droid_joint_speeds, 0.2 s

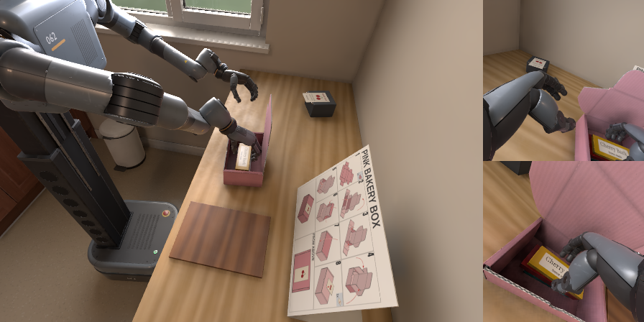R joints 83 26 -117 88 37 -52 117, 594 24 914, 0 0 -100, 100 -4 0, 51, tips 17 13 124, 27 80 125, 6 81 125, -16 81 121. L joints 0 57 -29 109 16 -18 104, 589 230 1021, 36 -75 -56, -90 -44 0, 53, tips 16 -13 124, 27 -82 125, 6 -82 125, -16 -81 121. Torso joints 799. Base. Camera 587 -650 1605, 0 67 -74, 100 4 3

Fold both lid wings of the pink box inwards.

[0.35, 0.44, 0.06, 0.64, 0.15, -0.15, -0.05, 0.48, -0.002, -0.014, 0.003, -0.001, 0.008, 0.002, 0.000, 0.000, 0.000, 0.000, 0.000, 0.000, 0.60, -0.14, -0.35, -0.63, 0.37, 0.43, -0.11, 0.48, -0.002, 0.005, 0.000, 0.000, 0.005, 0.000, 0.000, 0.007, 0.000, 0.000, 0.000, 0.000, -0.017, 0.000, 0.000, 0.00]
